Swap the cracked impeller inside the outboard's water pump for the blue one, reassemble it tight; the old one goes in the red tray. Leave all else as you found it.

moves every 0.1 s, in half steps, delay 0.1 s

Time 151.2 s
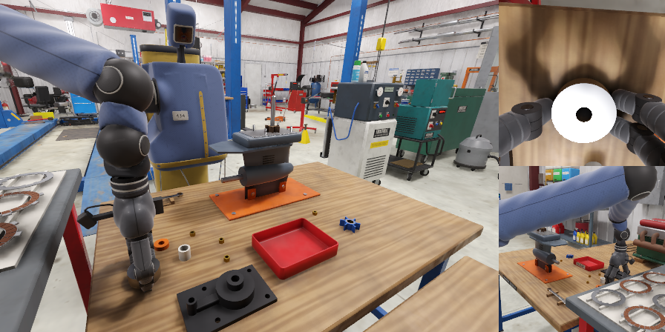C520 R448589343500600500453500588056t500461677i515539678m485538678e353463377

Rt500509498i500492499m500493499
Rt500502500i500499500m500499500
Rt500499500i500501500m500501500
Rt500498500i500503500m500503500
Rt500497500i500503500m500504500
Rt500496500i500504500m500504500
Rt500496500m500504500
Rt500496500i500501500
R501492503501500498500
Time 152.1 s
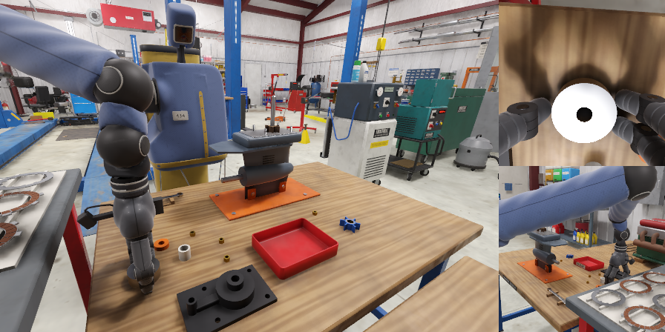C520 R448589343500600500453500588064t500456676i515544678m485543678e353463377

R501480503t500499500m500502500
R501458503m500501500
R501428503m500499500e497466514
R504404505500504500500m500499500e498454520
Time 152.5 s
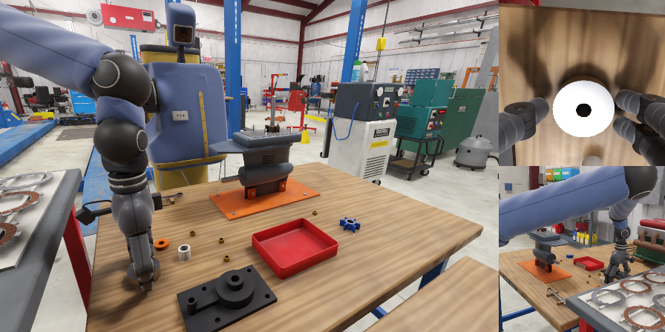C520 R448584343501600500453500588067t500455676i515543678m485545678e351459379

R511392513499508502500e502452522
R517392523499512502500e506454522
R526394535500514500500e511452522
R534398545502518501500e518452522
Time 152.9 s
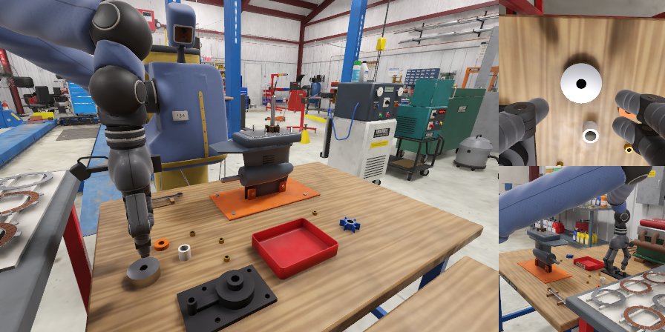C520 R450562346501600500458501591066t500455676i515543678m485544678e351448384

R539404552502520501500e531434531
R544410560501520503500e535430536
R547412563499520502500e535440531
R549418567500522500500e538436538
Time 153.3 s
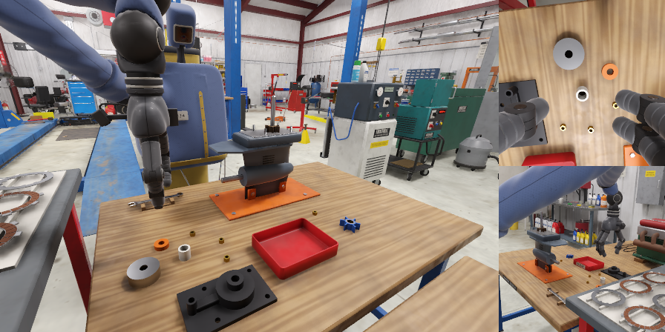C520 R457545355500600500470500595066t500455676i515543678m485544678e355438390

R551422568502524501500e539436541
R554426572502526501500e539450533
R555428573500526500500e539454533
R554432574500526500500e542444544
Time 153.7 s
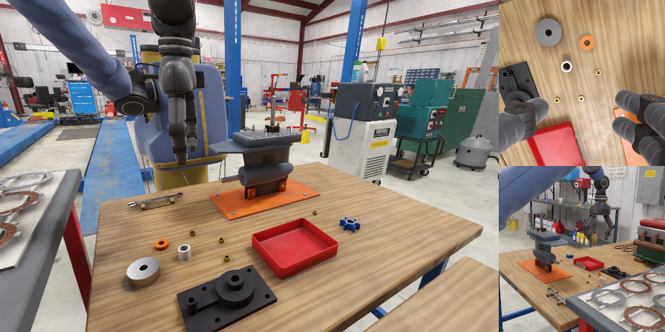C520 R468529369500600500487500599066t500455676i515543678m485544678e363425398

R558432576500526500500e543450542
R559436579502526501500e544462532
R560440577503524499500e544456543
R561442578501524498500e546452549
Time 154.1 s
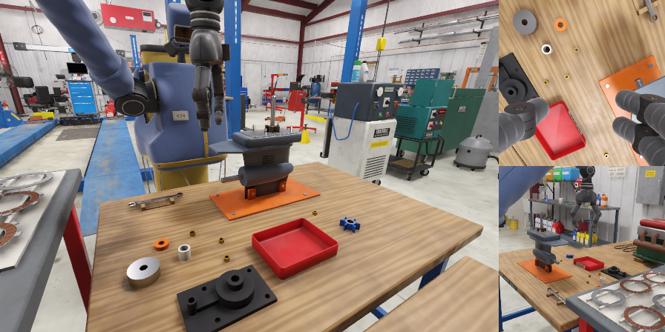C520 R481514387500600500508500600066t500455676i515543678m485544678e374411410

R561444583500526500500e546466540
R563446584500526500500e549478528
R563452584500524500500e551482524
R563454584500522500500e552466546
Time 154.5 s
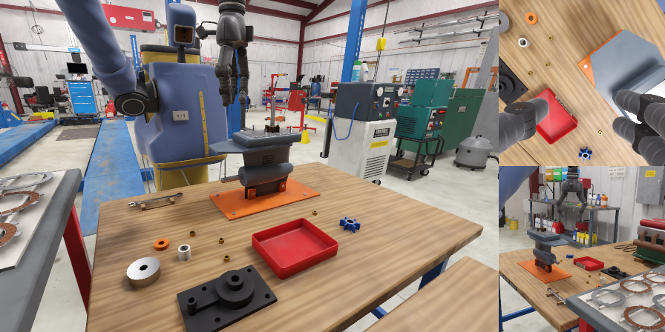C520 R493504401500600499524501597066t500455676i515543678m485544678e382405416

R564458587503522499500e553464553
R565460588501520498500e554476542
R567468589500520500500e558490528
R565478588500518500500e562498521
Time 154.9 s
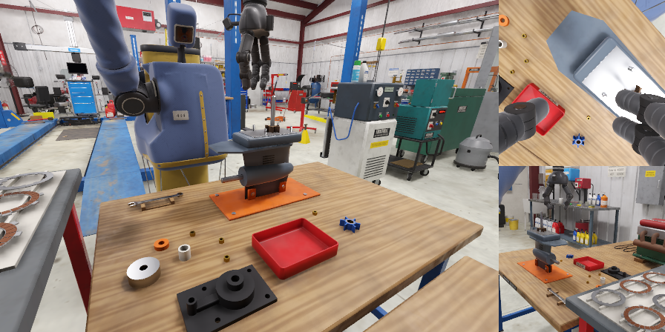C520 R508495421500600499541501591066t500455676i515543678m485544678e397398428

R563490584501516498500e560502516
R554506574501512498500
R540526555501508498500
R525548533502506501500
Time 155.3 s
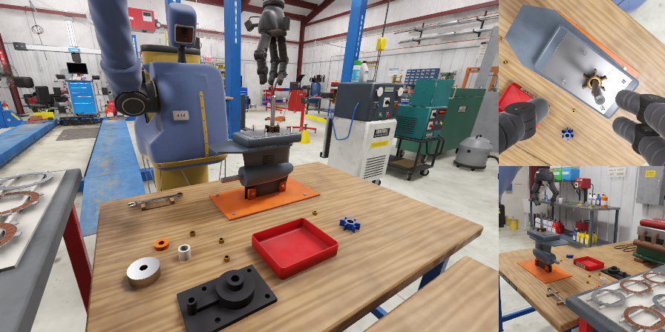C520 R520494437500600499550501586066t500455676i515543678m485544678e408399431

R510574515
R503588506e517542450
R499586502e512540454
R498570503e510534462
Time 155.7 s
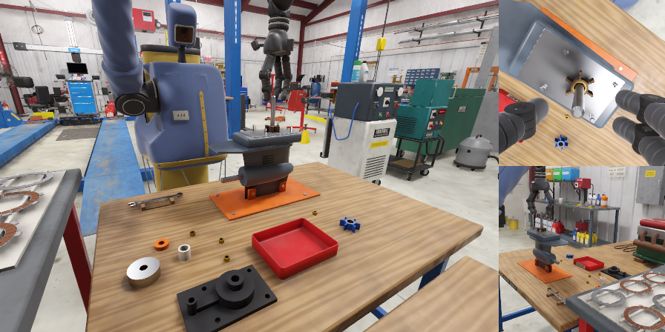C520 R522510440499600500552500585066t500455676i515543678m485544678e413406423

R500548504
R502528504
R501512503
hold
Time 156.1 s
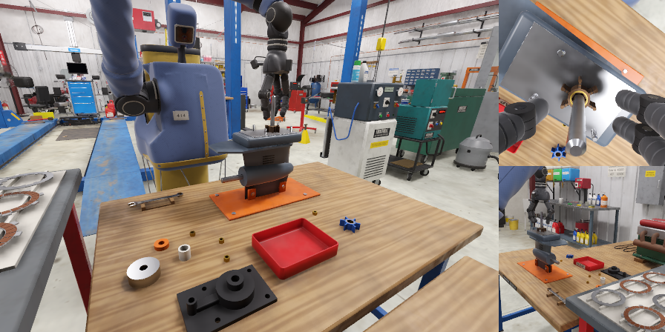C520 R522519440500600500552500585066t500455676i515543678m485544678e414409419

hold
hold
R502514504498500499500t500505500i500495500m500495500
R502528504
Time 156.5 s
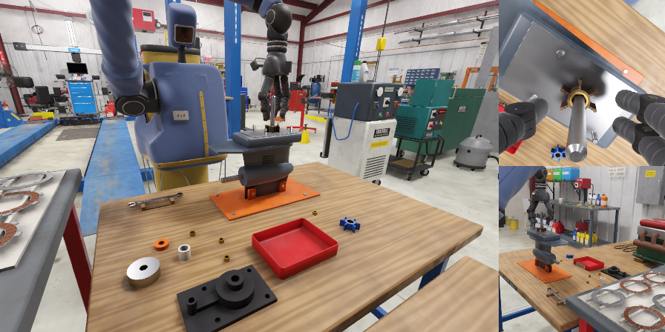C520 R522520440500600500552500585066t500455676i515543678m485544678e415410418

R501536503t500505500i500495500m500495500
R502534501t500505500i500495500m500495500
R501528503t500503500i500498500m500498500
R500518504t500507499i500494499m500494499e504508493
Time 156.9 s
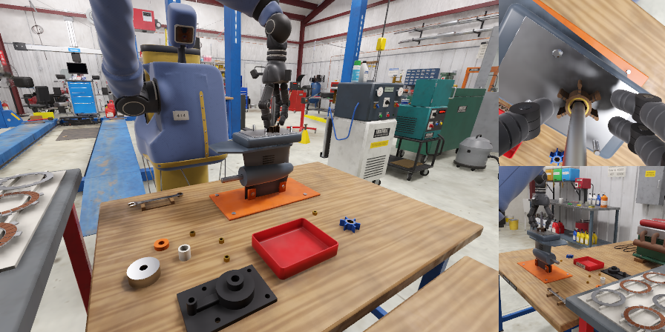C520 R522528440500600500552500585053t500461677i515537678m485538678e417414415

R500506504t500502500i500498500m500498500
Rt500506499i500495499m500495499
Rt500498500i500501500m500501500
hold
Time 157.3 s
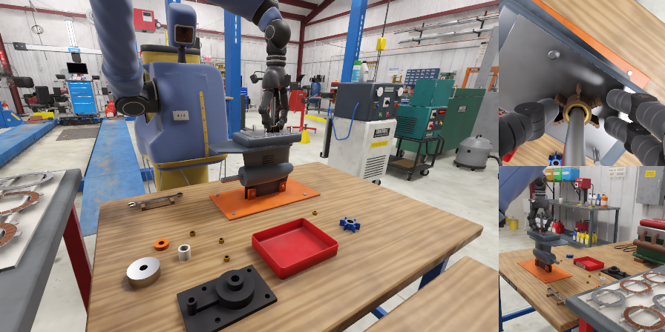C520 R522529440500600500552500585046t500465676i515534678m485534678e417414415

Rt500497501
hold
Rt500504500i500496500m500496500
Rt500505500
Rt500505500
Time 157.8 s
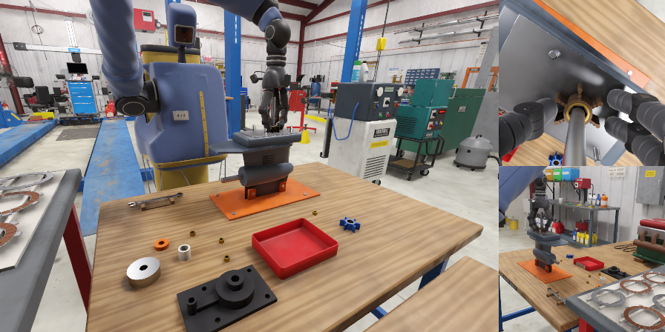C520 R522529440500600500552500585045t500465677i515533678m485534678e417414415

Rt500505500i500496500m500496500
Rt500505500i500496501m500496501
Rt500505500
Rt500505500i500501500m500496500
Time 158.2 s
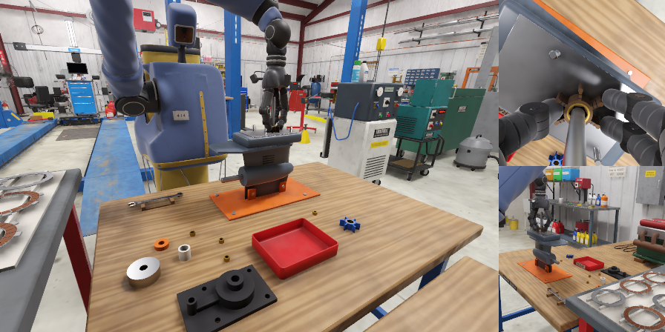C520 R522529440500600500552500585037t500470677i515529678m485530678e417414415

Rt500506500m500501500
Rt500504499i500496499m500497499
Rt500508497i500492498m500493498
Rt500512495i500489497m500489497
hold
R501490503t500512496i500491498
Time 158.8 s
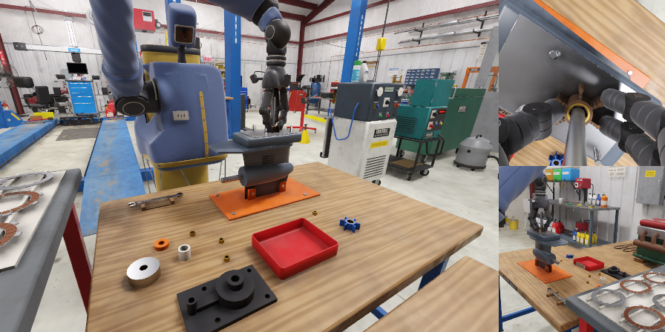C520 R522529440500600500552500585033t500472677i515528678m485528678e417414415

R501472503
R501446503t500508498i500494499m500493499
R501418503500500500500e481466530
R502400504e478456543
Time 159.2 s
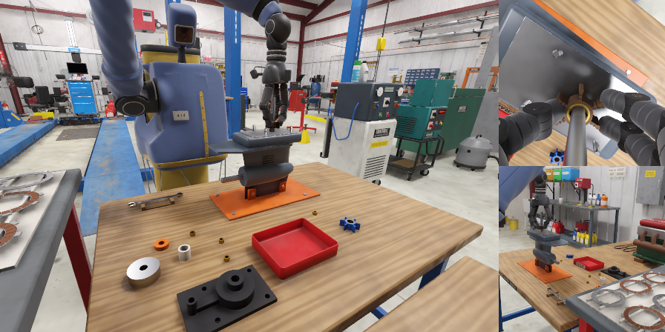C520 R522524440500600500552500585033t500472676i515528678m485528678e415412417

R502390504m500493498e480454548
R501400503t500509497i500493498e485460547
R502418501t500510497i500492498m500492497e489468540
R503444486t500512496i500491498m500491497e496480528
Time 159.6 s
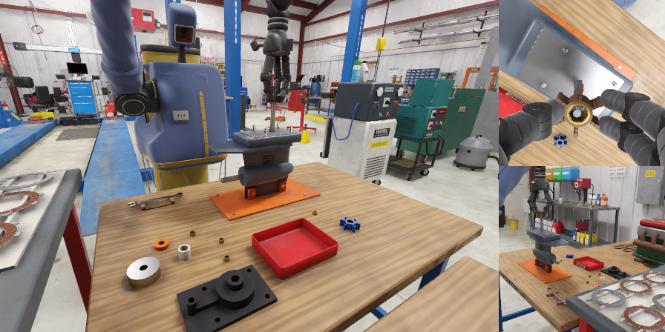C520 R522503440501600500552500585033t500472677i515528678m485528678e410402427

R507468463500502500500t500510497i500492498m500492498e501490514
R509494436t500508498i500494499m500493499
R511518412500504500500
R513536399499506502500m500493498
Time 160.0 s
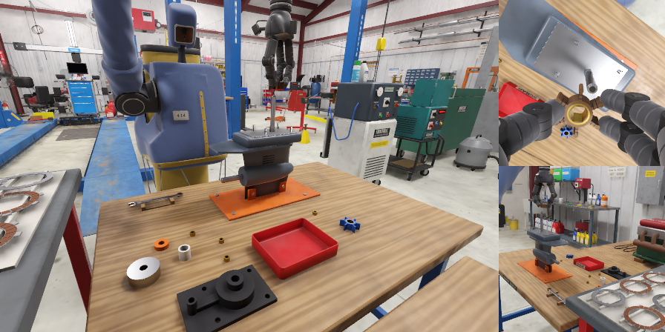C520 R523495432501600500553499585033t500472676i515528678m485528678e409400430

R512548398499506502500t500509497i500493498
R513552404498506499500t500510497i500492498m500492498e520534465
R512558406498508499500t500512496i500491497m500491497e519536462
R511560407498508499500m500490497
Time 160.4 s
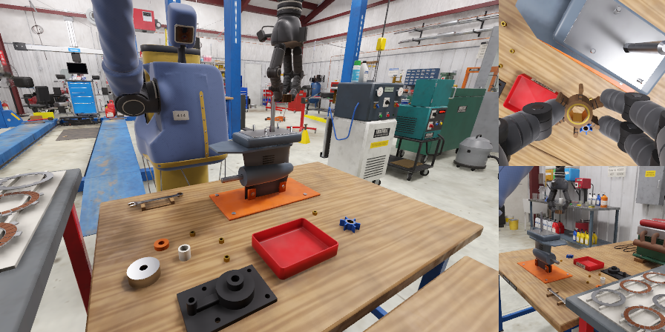C520 R525505411500600501556499583033t500472677i515528678m485528678e414406423

R510568409498506499500
R512572410497506498500
R512574415496508500500
R511576419497508501500e531554462
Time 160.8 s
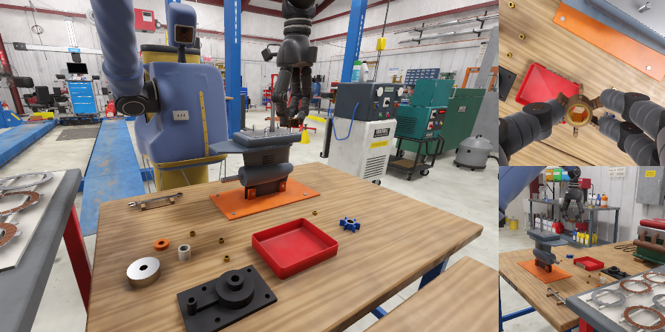C520 R528519391500600501560499580033t500472676i515527678m485527678e418415414

R509582423498508499500e529556461
R509586427498506499500e525560459
R508592433498506499500e526564457
R507598447498506499500e525568456
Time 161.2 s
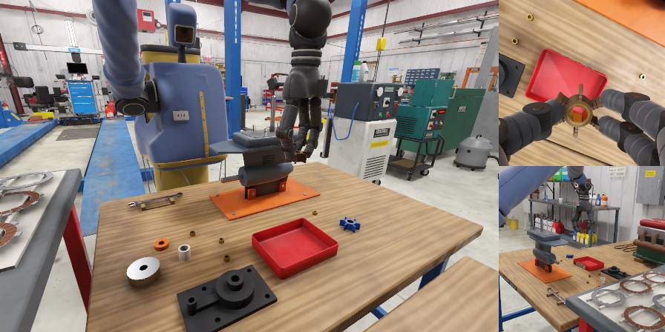C520 R530538372500600501565499576033t500472676i515527678m485527678e426429405

R506602457e519568458
R504600472497504498500e517566461
R502590488e513558466
R502570501498502499500
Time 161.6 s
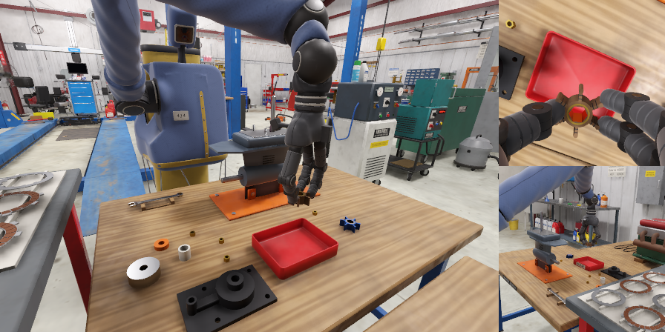C520 R531559363500600500567500574033t500472676i515527678m485527678e429441398

R500546504
R500526504t500510497i500492498m500492498
R501510503t500508498i500494499m500494499
hold
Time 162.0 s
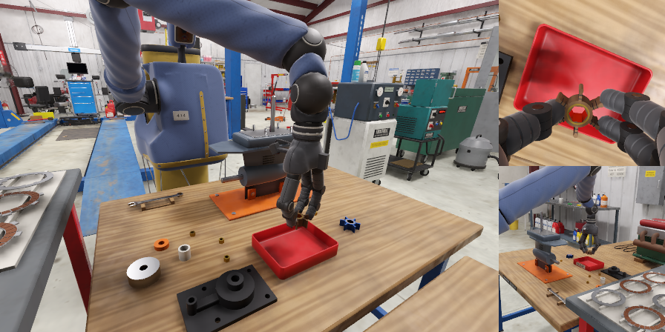C520 R531569363500600500568500574033t500472676i515527678m485528678e429446395

Rm500493498
Ri500493498
R499508502
R496528500
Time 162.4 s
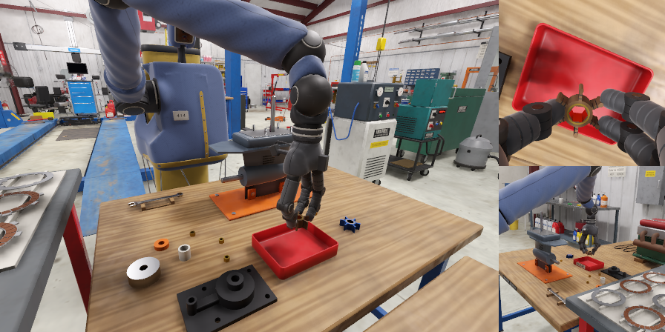C520 R531569363500600500568500574033t500472677i515528678m485528678e429446395

R496550500e501552470
R497564501e501566466
R499564502
R499552502
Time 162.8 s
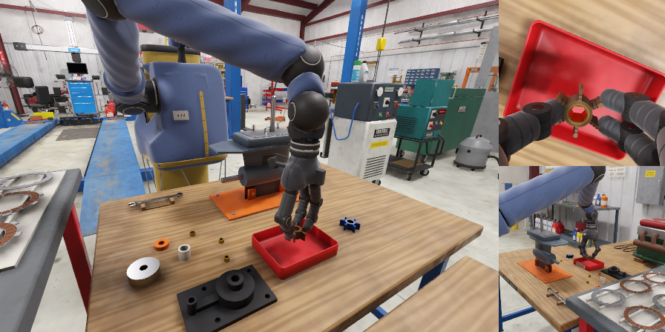C520 R530578363500600500568500573033t500472677i515528678m485528678e429454390

R499534502
R500520504
R501510503
hold
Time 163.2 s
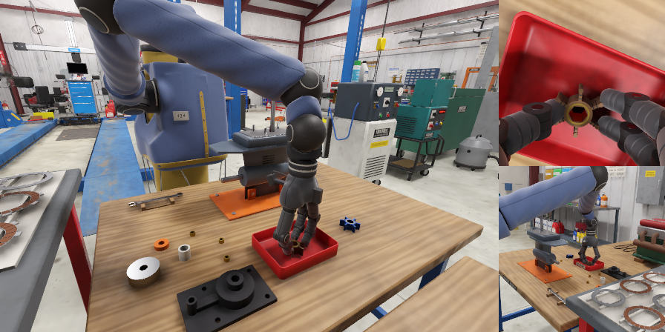C520 R530588363500600500568500574033t500472677i515528678m485528678e429460388

Rt500509497
Rt500510497i500492498m500492498
Rt500512497i500491498m500491498
Rt500506498i500496499m500496499
Rt500499500i500500501m500500501
Rt500498500i500502500m500502500
Rt500497500i500503500m500503500
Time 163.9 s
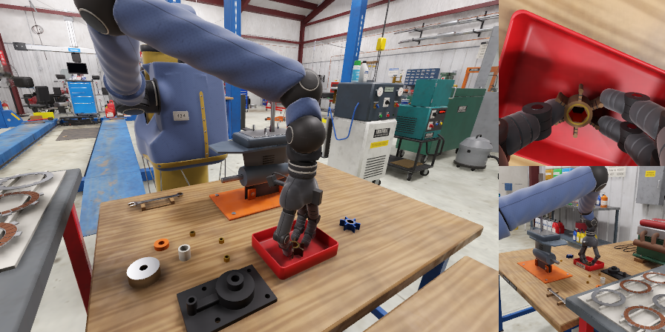C520 R530588363500600500568500574035t500471677i515528678m485528679e429460388

Rt500496500i500504499m500504499
Rt500492500i500507500m500506500
Rt500492500i500505500
Rt500496500
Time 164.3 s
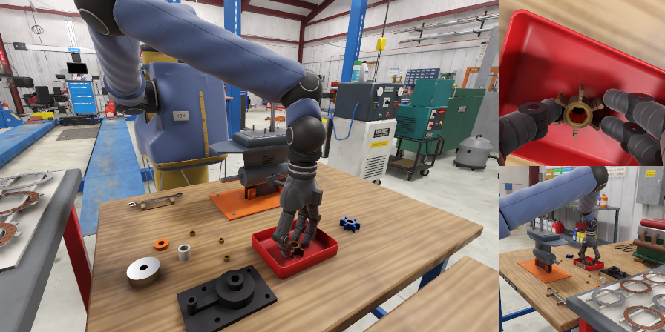C520 R530588363500600500568500574046t500465677i515534678m485533678e429460388

hold
Rt500501500
R501490503
R501474503
R501456503
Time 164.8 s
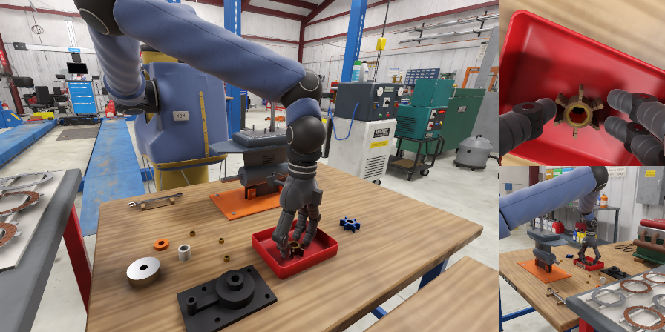C520 R530587363500600500568500574050t500463677i515535678m485535678e429459388

R501440503e499470513
R511436509500496500500e511468520
R532440520500492500500e531474527
R560456536499488502500e556488534
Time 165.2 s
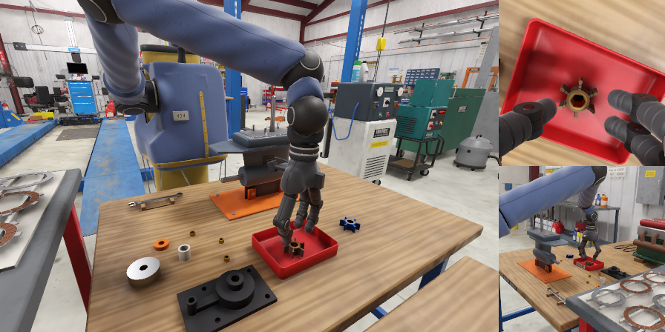C520 R531575364501600500566500575050t500463677i515535678m485535678e430452392

R585466548499484502500e580494545
R599476556500480500500e592502552
R603484558500476500500
R602496560500476500500
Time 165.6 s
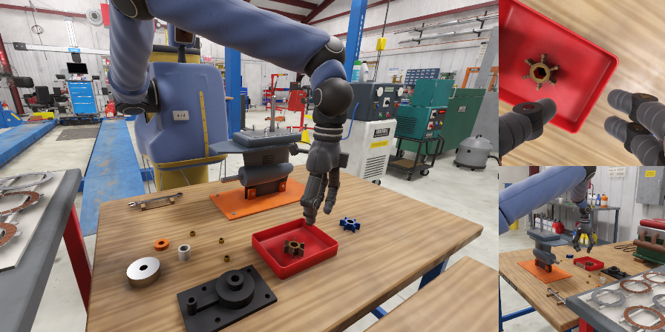C520 R549569374500600500557500582050t500463677i515535678m485535678e447450403

R602504560500478500500
R593514555498480499500
R579520547499484497500
R556526534499490497500e552544522
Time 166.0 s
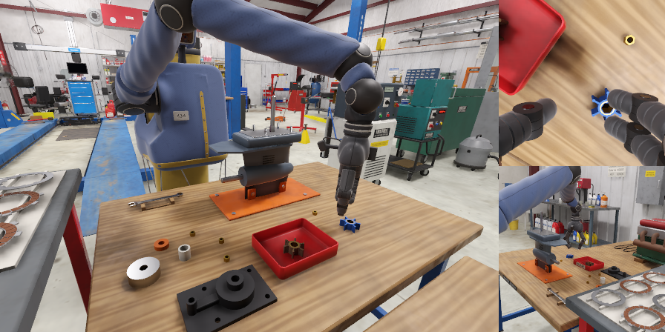C520 R569571385499600500543500590050t500463677i515535678m485535678e465456414

R532526520499494497500e535546504
R515520511
R502508504500498500500
hold
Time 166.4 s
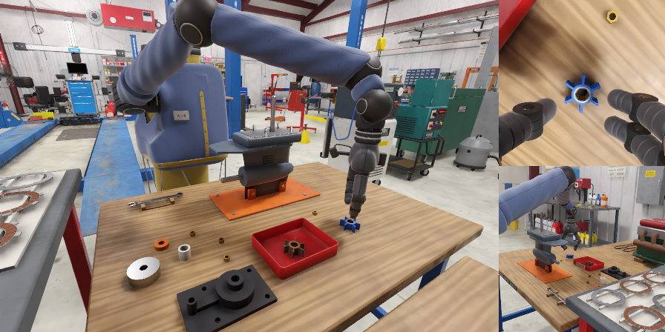C520 R576576389500600500539500592050t500463677i515535678m485535678e469462415

R499496502
hold
hold
hold
R498498499
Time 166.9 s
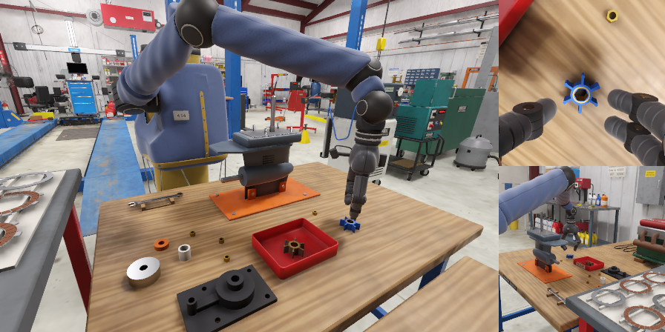C520 R576576389500600500539500592050t500463677i515535678m485535678e470462415

hold
hold
hold
R498516508498502499500
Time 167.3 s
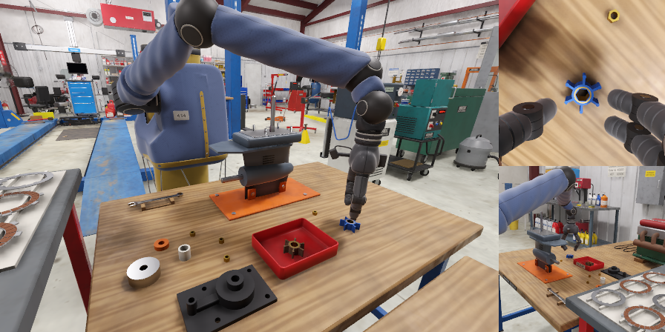C520 R575576388500600500539500592050t500463677i515535678m485535678e469462415

R498534512498504499500
R499548511500504500500
R499548506
R499538502
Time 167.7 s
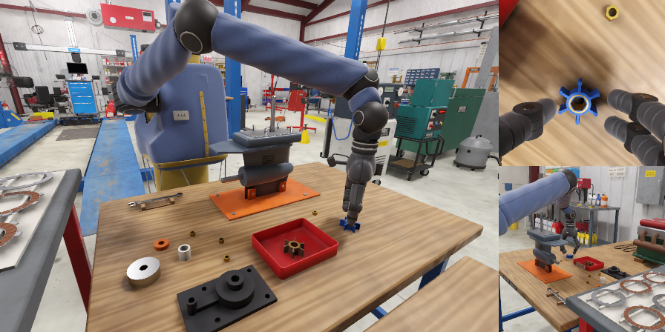C520 R575585390500600500541500591050t500463677i515535678m485535678e470467412

R499524502
hold
hold
R499498502
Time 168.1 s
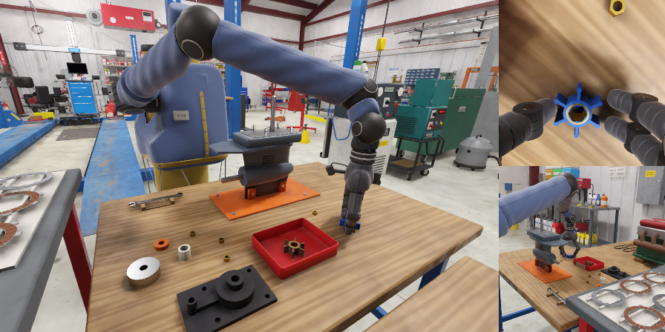C520 R575589390500600500541500591050t500463677i515535678m485535678e470469412

hold
hold
hold
Rt500505500i500495500m500495500
hold
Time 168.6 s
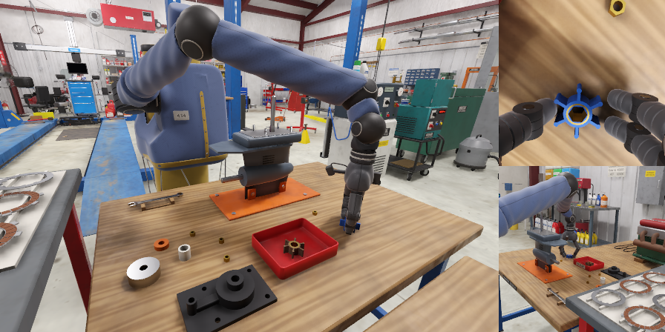C520 R575589390500600500541500591050t500463677i515535678m485535678e470469411

Rt500505500i500495500m500495500
Rt500505500i500495500m500495500
Rt500505500i500495500m500495500
Rt500505500i500495500m500494500
Rt500506500i500501500m500500499
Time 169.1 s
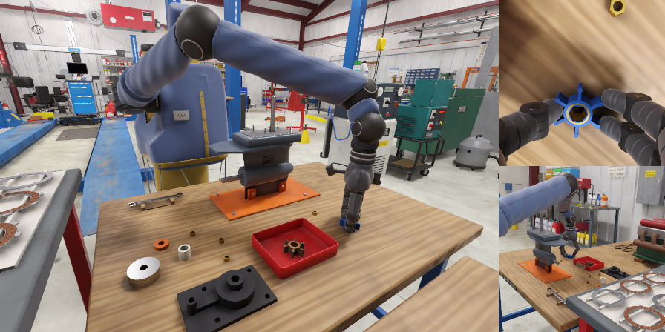C520 R575589390500600500541500591035t500470677i515528678m485528679e470469411

Rt500503499i500498499m500498499
Rt500507497i500494498m500494498
Rt500510496i500489497m500489497
R499488502t500512496i500489497m500488497
R499470502
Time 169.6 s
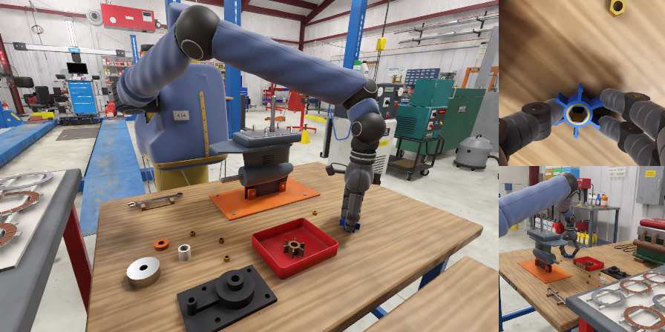C520 R575589390500600500541500591033t500471676i515527678m485527678e470469411

R499442502
R498416503i500491498e498458520
R496396507e493444524
R491386511500502500500e488438525
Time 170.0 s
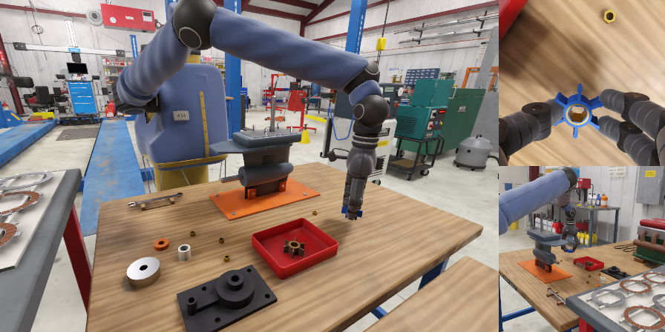C520 R575576390500600500541500591033t500471676i515527678m485527678e469463413

R484384516500504500500e483436522
R478386522
R470388529502504501500
R464390535
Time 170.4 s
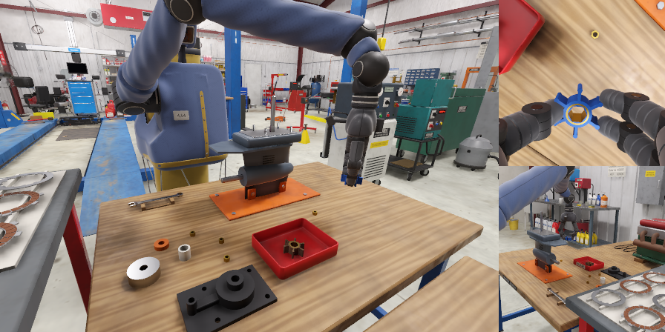C520 R571552393501600500543500590033t500471676i515527678m485527678e463448417

R459394539501504503500
R454398545499504502500e456424528
R449404549500506500500e449416533
R444406554502504501500e445424528
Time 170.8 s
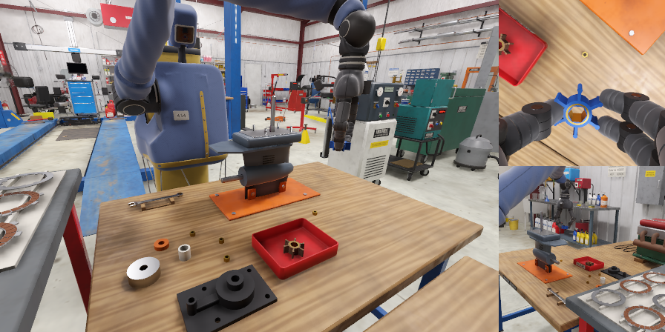C520 R562531402501600499545501589033t500471676i515527678m485527678e453433421

R441412556502504501500e446440518
R440418558502504501500e442436525
R436422560502504501500e439432534
R433424566501504503500e437438531
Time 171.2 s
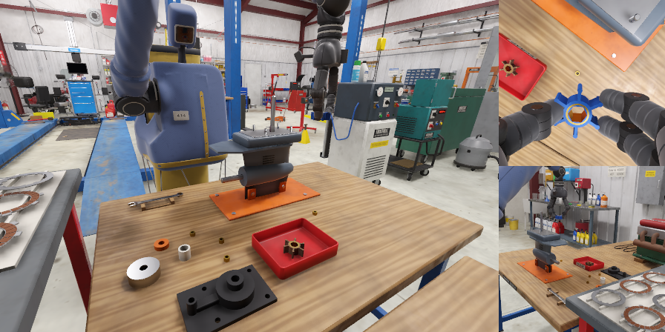C520 R549511414501600499548500588033t500471676i515527678m485527678e435413428

R431430569501504503500e435452518
R428436570502504501500e432460510
R427446571502504501500e429456520
R427456571e430454530
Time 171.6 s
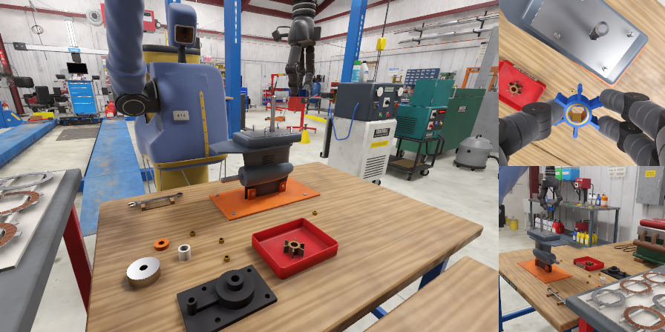C520 R534498429501600499551500586033t500471676i515527678m485527678e419402432

R436474565502502504500e442468518
R450496552e459488495
R468516532502502501500e477504480
R487526515502502501500
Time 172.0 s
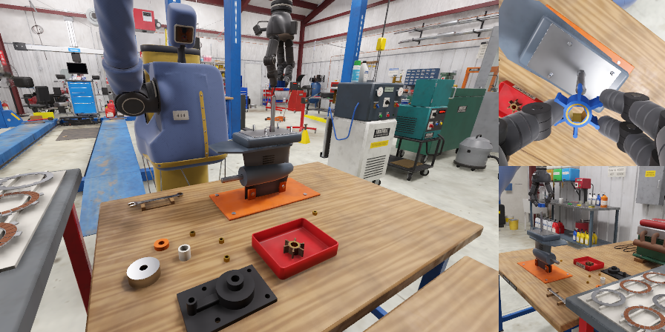C520 R522496439501600499552500586033t500471676i515527678m485527678e409398433

R496522507
R502512505
hold
hold
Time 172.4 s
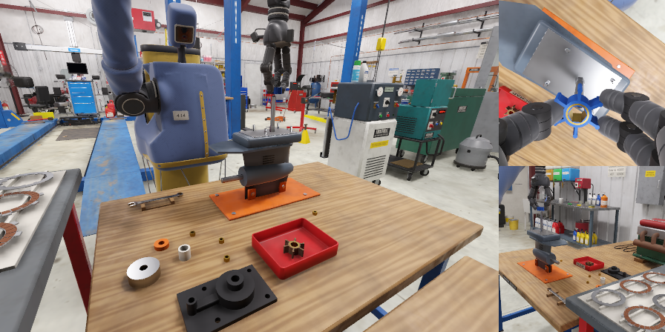C520 R522499440500600500552500585033t500471676i515527678m485527678e409399431

hold
hold
R501498503
R502498504
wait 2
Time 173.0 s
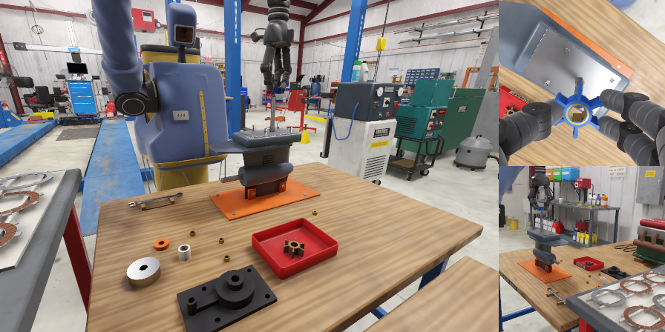C520 R522499440500600500552500585033t500471676i515527678m485527678e409399431

hold
R500506504500496500500
R500512504500492500500
R500516504
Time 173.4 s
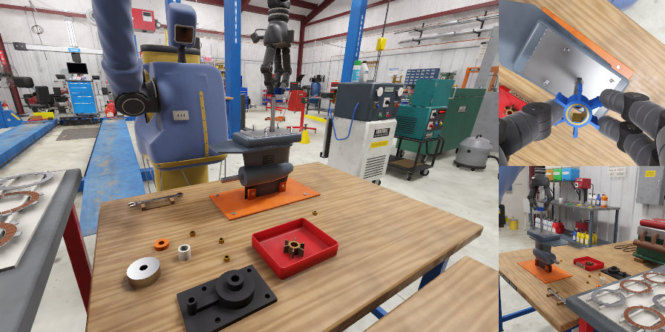C520 R522501440500600500550500587033t500471676i515527678m485527678e410400430

R501516503
R501520503
R501528503
R500542504
